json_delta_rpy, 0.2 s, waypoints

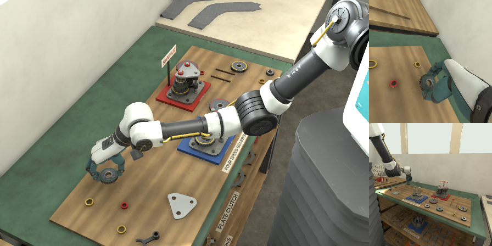R 577 -353 72, 0 -1 -100, 99 -11 0, 47, tips 15 16 124, 24 77 125, 6 78 125, -10 43 56, -22 42 51. Camera 611 473 1074, -22 -68 -70, -95 30 1

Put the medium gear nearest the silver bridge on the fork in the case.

{"arm": {"position": {"x": -34.1, "y": 25.0, "z": 18.2}, "rotation": {"roll": 0.5, "pitch": -0.2, "yaw": 12.0}, "grip": 0.33, "thumb": {"thumb_x": 0.4, "thumb_y": 15.5, "thumb_z": -2.0}, "index": {"index_x": -1.0, "index_y": -8.0, "index_z": -1.1}, "middle": {"middle_x": 0.1, "middle_y": -8.0, "middle_z": -2.0}, "ring": {"ring_x": -0.4, "ring_y": 0.6, "ring_z": -0.2}, "little": {"little_x": 0.4, "little_y": 0.1, "little_z": -0.2}}}
